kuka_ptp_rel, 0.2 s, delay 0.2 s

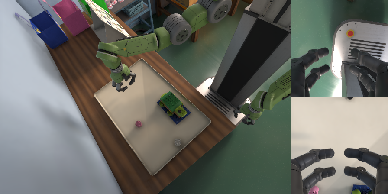R joints 15 5 62 38 130 134 -70, 549 -320 843, -1 1 -100, -100 -9 1, 15, tips 19 -16 131, 18 16 130, -18 15 130, -18 -15 130. L joints -7 -40 -9 111 160 74 -98, 125 192 559, 0 0 -100, 11 -99 0, 40, tips 18 28 146, 18 -28 146, -18 -28 146, -18 28 146. Torso joints 664. Base. Camera 640 134 1516, -16 -43 -89, -76 62 -17

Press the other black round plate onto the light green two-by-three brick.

R: PTP_REL {A1 3.77, A2 2.55, A3 -3.63, A4 -1.29, A5 2.09, A6 -3.52, A7 -1.96}
R: GRIP(15.3)
L: PTP_REL {A1 0.31, A2 0.02, A3 -0.01, A4 -0.03, A5 0.03, A6 -0.03, A7 -0.31}
L: GRIP(40.1)
